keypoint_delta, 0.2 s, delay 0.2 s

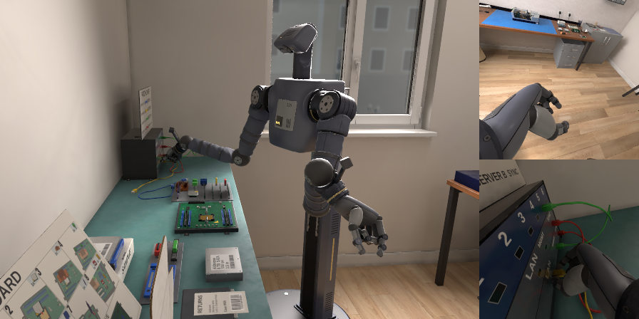R -419 515 1982, -77 64 0, 10 11 99, 6, tips 14 33 123, 15 65 125, 7 43 69, -10 41 61, -21 39 56. L 307 407 768, -2 70 -72, -97 -19 -16, 17, tips 15 -24 124, 15 -69 125, 6 -43 74, -9 -40 65, -22 -39 59. Base. Camera 577, 0 25 97, 100 -1 0

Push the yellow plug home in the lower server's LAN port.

R502501501499499487502502514t502489501i499506500m500500503r500499507l500500502 L498501499504500502495498500t500500500i500500500m500500500r500500499l500500500
